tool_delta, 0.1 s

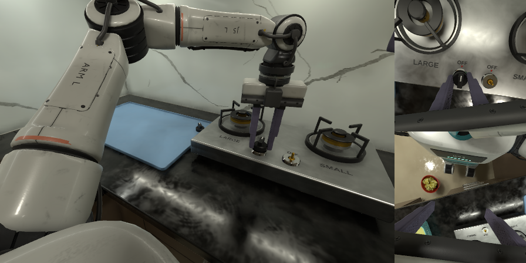R 173 -1 69, 0 100 0, -59 0 81, 128. L 170 257 403, 1 100 4, 97 0 -25, 34. Base. Head 54 29. Camera 352, 0 48 88, 100 0 0

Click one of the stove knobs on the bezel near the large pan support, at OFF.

R500500500 L501499497501500499514 B500500500 E499500
